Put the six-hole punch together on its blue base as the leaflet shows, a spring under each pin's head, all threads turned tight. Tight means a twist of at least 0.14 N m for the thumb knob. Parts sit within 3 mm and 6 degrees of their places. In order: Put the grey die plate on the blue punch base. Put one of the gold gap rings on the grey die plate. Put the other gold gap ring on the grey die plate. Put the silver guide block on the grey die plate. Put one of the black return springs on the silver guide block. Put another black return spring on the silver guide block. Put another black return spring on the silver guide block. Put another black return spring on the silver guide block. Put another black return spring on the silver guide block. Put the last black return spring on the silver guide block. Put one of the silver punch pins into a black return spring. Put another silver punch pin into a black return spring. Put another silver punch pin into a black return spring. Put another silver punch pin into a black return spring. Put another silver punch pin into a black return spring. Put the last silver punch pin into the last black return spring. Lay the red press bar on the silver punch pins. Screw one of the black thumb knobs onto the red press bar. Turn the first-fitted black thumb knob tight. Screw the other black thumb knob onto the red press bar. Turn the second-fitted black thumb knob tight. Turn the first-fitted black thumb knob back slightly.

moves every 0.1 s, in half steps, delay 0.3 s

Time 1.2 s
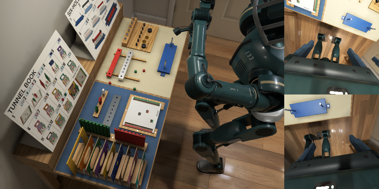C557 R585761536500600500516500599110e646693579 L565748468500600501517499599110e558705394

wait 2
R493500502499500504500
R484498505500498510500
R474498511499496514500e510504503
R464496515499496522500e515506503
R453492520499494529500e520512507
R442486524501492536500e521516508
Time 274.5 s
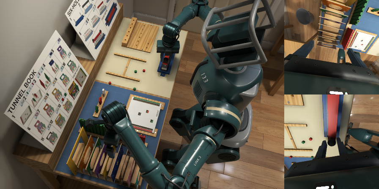C557 R542794494500600500599500512033e584754555 L486747358500600501526499597110e532725308

R500500500500374503500
R500500500500376503500
R500500500502376501500e498488503
R500500500500376500500
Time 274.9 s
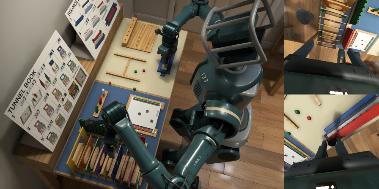C557 R542794494500600500553500585033e584753555 L486748358500600501526499597110e532725308

R500500500500374500500
R500500500499384502500
R500500500500426500500
R500500500500470500500
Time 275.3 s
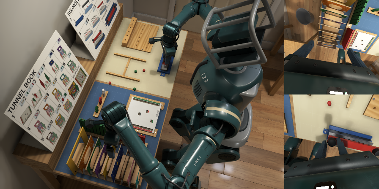C557 R542794494500600500466500594033e584751555 L486748358500600501526499597110e532725308

hold
hold
R500500500500502500467
hold
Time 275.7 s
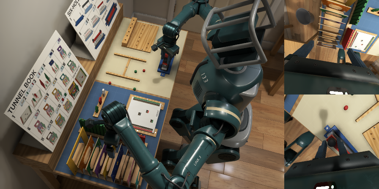C557 R542794494500600500428500570033e584751555 L486748358500600501526499597110e532725308

hold
hold
R500500500500508500500
R500500500500546500500
R500500500500588500500
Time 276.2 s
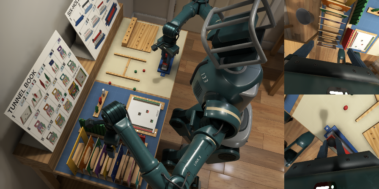C557 R542794494500600500429500570025e584751555 L486748358500600501526499597110e532725308

R500500500501610498500
R500500500501614498500
R501500498501616498500
R501500498500616500500
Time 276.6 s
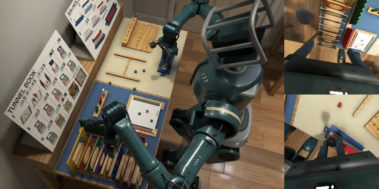C557 R542794494500600500455500589024e585752555 L486748358500600501526499597110e532725308

R501500498500614497500
R501500498500614497500
R501500498498616499500
R500500497500616500500e497500498
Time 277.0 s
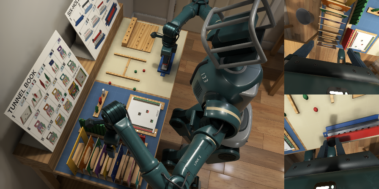C557 R542794494499600500536500593024e585753555 L486748358500600501526499597110e532725308

R500500497500616497500
R500500497498614499500
R500500497498614499500
R500500497500616497500
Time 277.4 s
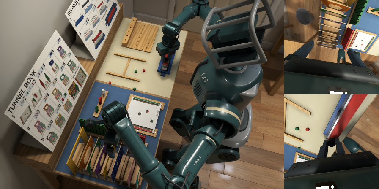C557 R542795495499600500593500536024e585754555 L486748358500600501526499597110e532725308

R500500497500616497500
R498500496498616499500
R498500496498616499500
R497500498498616499500
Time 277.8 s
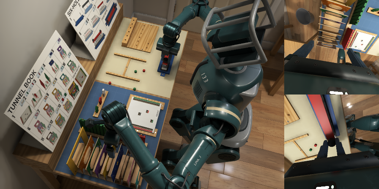C557 R542795495500600500590501456024e585755555 L486748358500600501526499597110e532725308

R497500498498616499500
R497500498498616499500e500500500
R497500498498616499500
R497500498500616500500
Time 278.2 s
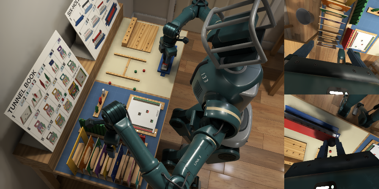C557 R542795494500600501517501401024e585756554 L486748358500600501526499597110e532725308

R497500500500616500500
R497500500500616500500
R497500500500616500500
R497500500500614500500
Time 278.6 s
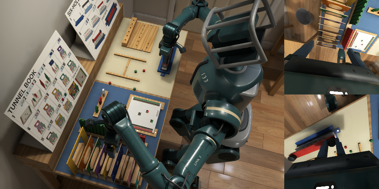C557 R542795494500600500447500415024e585757554 L486748358500600501526499597110e532725308

R497500500501616498500
R499500502501608498500
R499500502498570499500
hold
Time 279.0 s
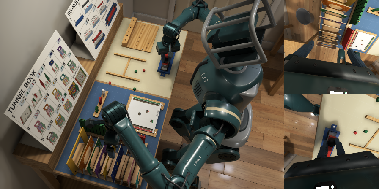C557 R542795494500600500402500482024e585758553 L486748358500600501526499597110e532725308

hold
R500500500501500498500
hold
hold
